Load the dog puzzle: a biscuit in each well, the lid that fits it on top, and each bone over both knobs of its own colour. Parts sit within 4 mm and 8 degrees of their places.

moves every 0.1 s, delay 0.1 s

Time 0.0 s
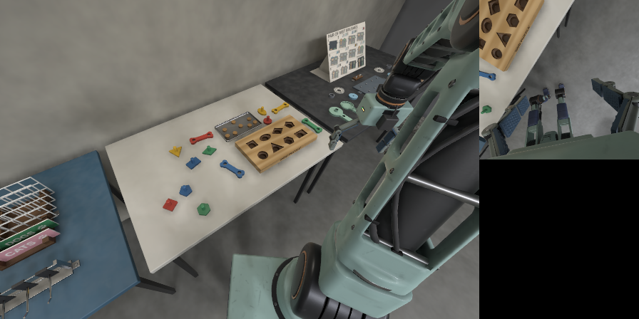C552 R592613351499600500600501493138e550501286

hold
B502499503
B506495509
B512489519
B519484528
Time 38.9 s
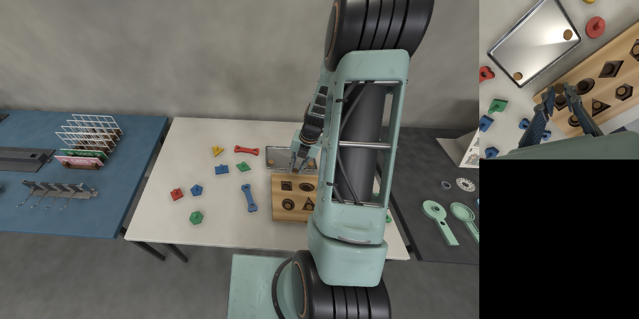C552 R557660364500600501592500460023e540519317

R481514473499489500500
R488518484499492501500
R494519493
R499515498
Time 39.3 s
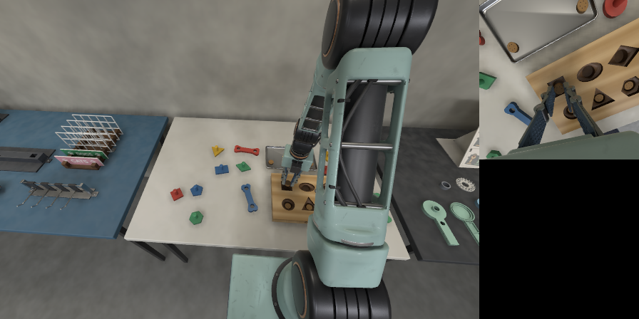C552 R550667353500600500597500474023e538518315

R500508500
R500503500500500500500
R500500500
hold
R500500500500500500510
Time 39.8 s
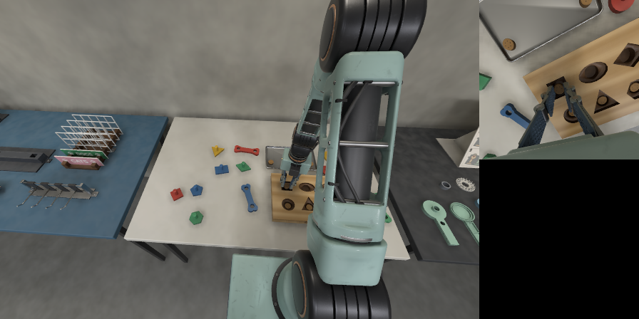C552 R550670353500600500597500474023e539520318

R500500500
hold
hold
hold
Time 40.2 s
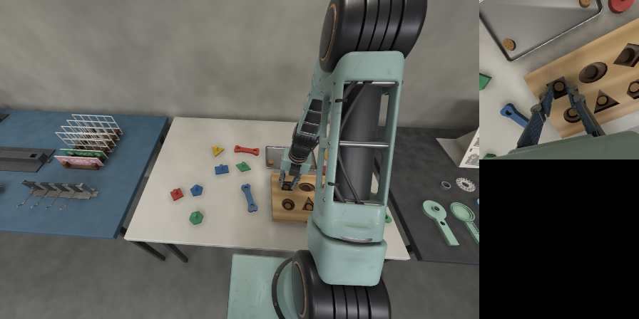C552 R550670353500600500597500475033e539520318

hold
R500492501500502500500
R499484502500504500500
R497483509500510500500
R495489517500516500503
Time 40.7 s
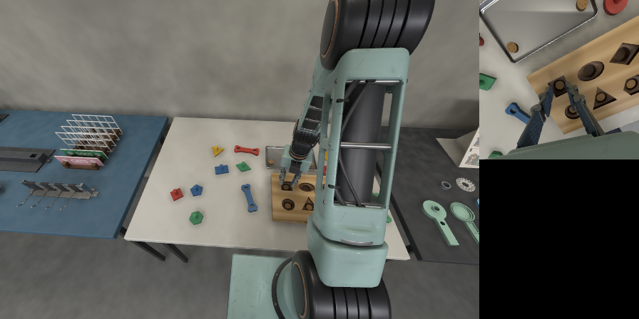C552 R549665355500600500595500467033e537518316

R492493523500519500500
R492496523500520500500
R492498523500519500500
R492499524500519500500
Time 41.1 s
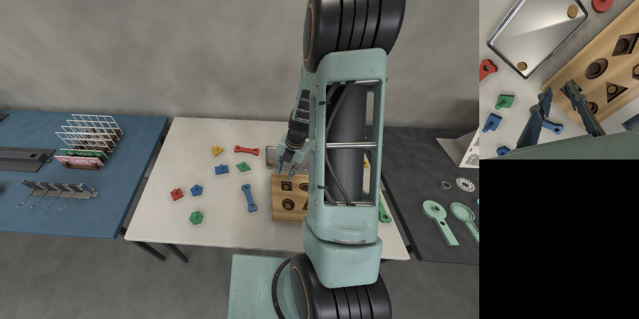C552 R546663365500600500582500442036e531520318

R491500524500520500500
R492501524501520500500
R492502524501519500500e483513510
R492502524501519500500
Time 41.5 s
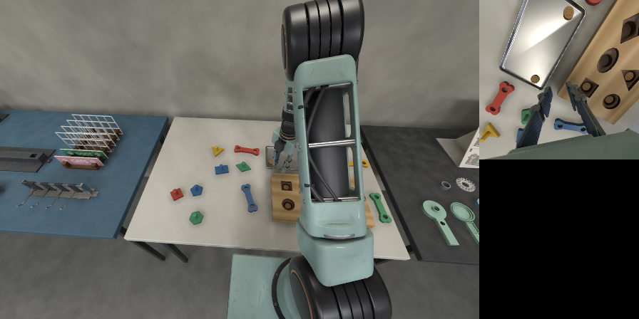C552 R543663374500600500564500423036e526524321

R492504523500519500500
R492505523500520500500
R493508522501520499500
R493509520501518500500
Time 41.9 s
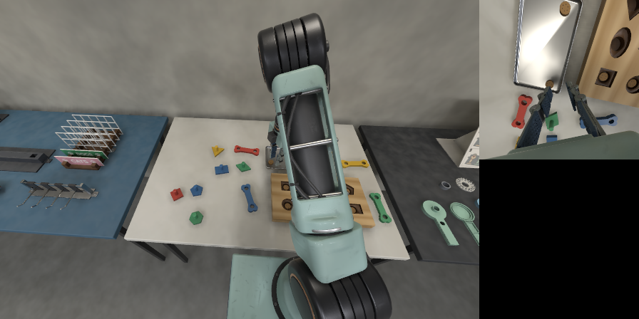C552 R539666385500600499535499406036e518533327

R495510514501514500500
R498510509501510500500
R499506503501506500500
hold
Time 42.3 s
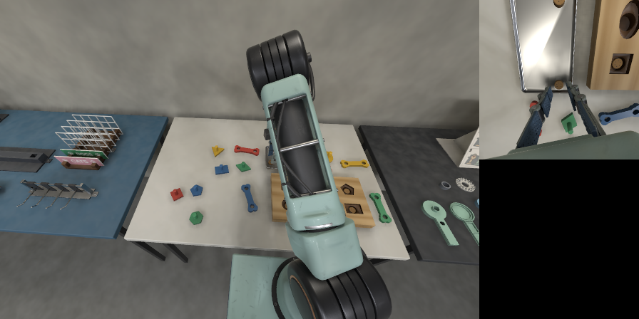C552 R537669389500600500520500402036e516538330

R500499500
hold
R500502500500499500497
R500510500
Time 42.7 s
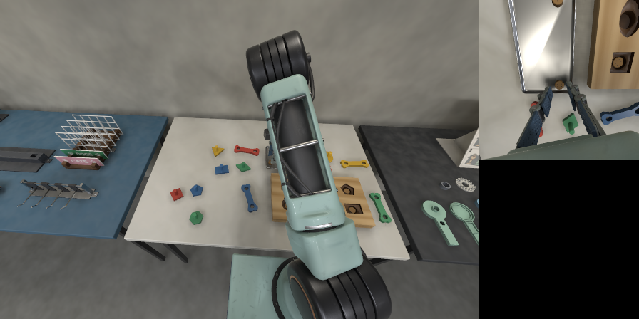C552 R537669389500600500519500402036e516538330

R500517501
R499516501
R499512500
R500506500
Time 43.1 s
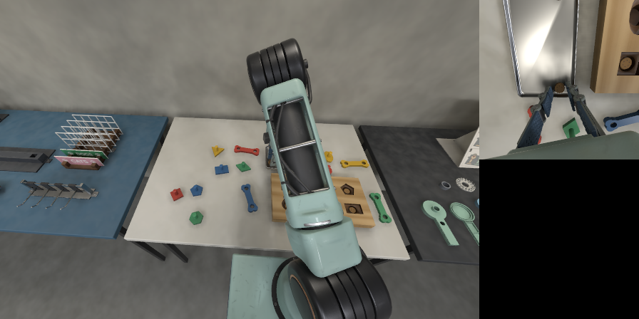C552 R537675389500600500520500402033e516541332

R500502500
hold
R500500500500500500488
hold
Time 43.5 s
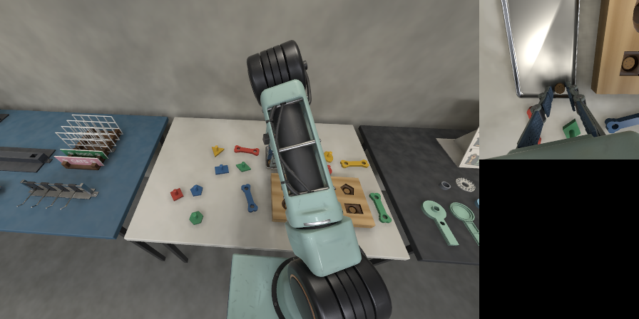C552 R537676389500600500520500402031e516542332

hold
hold
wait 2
R500490499
R501480498
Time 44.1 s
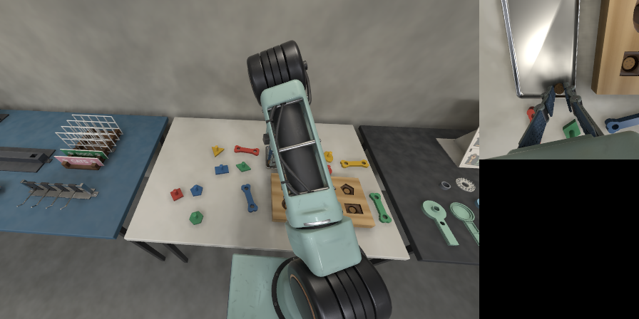C552 R537676389500600500520500402023e516542332

R507470492500495500500
R514467484499489500500
R523473474499486500500
R530483467499485500500
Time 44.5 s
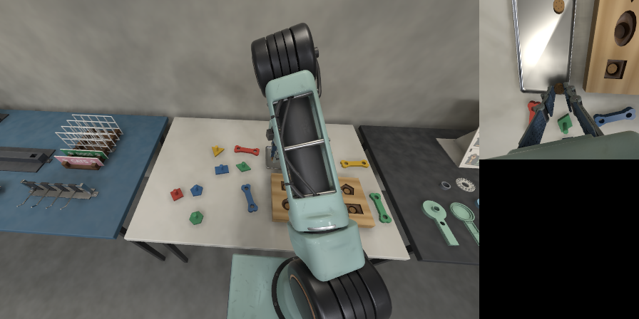C552 R540665386500600500527500404023e518533327

R533491464499485500500
R533495463500485500500
R534499462500484500500
R533502463499485500500
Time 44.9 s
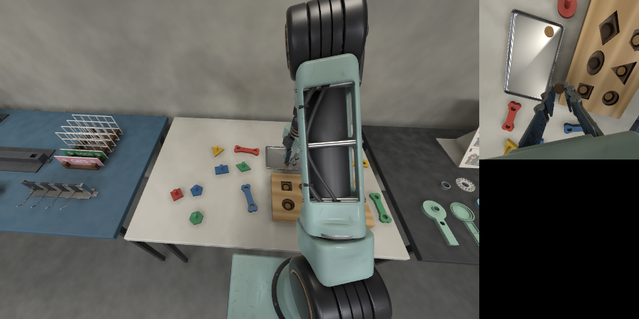C552 R556660368500600501551501414023e532520318

R531507465499486500500
R529511467499486500500
R521515476499489500500
R512518486499492500500
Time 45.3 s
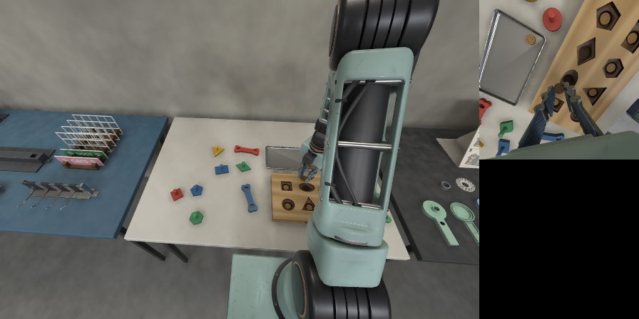C552 R567662355500600501566501425023e542518316

R505518494
R502514498
R500508500
hold
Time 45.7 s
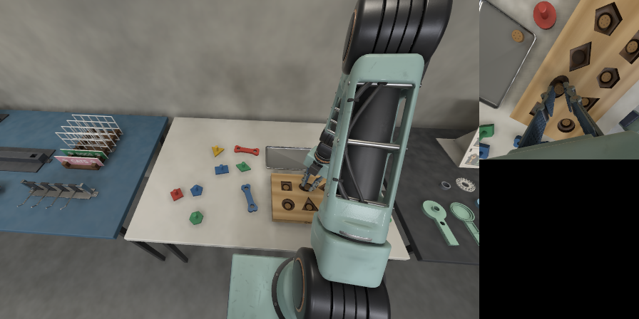C552 R571670351499600500572500430023e547522318

hold
hold
R500500500500500499510
hold
R500500500500500500500
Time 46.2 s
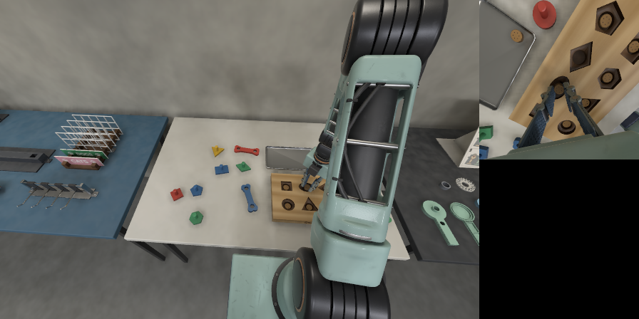C552 R571670352500600500571500430023e547522319

hold
hold
hold
R500494502500502500500
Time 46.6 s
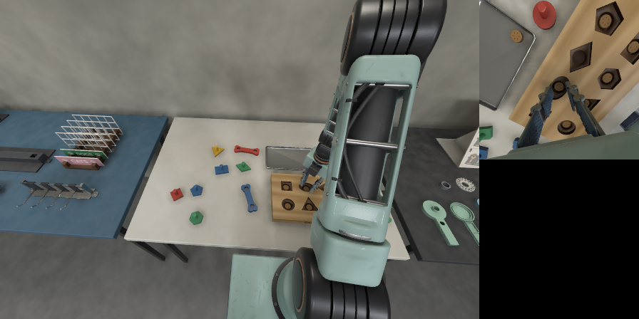C552 R571670352500600500571500430033e547522319

R502487505500505500500
R506482516500510500500
R510483528500515500503
R513488536500517500500
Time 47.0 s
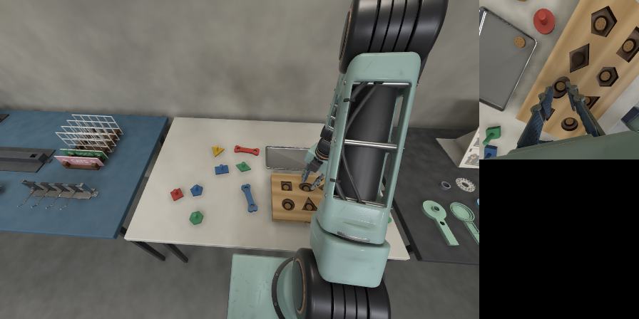C552 R573664356500600500564500423033e544521319

R515494539500517500500
R515501539500517500500
R515505539501517500500
R515509538501517499500
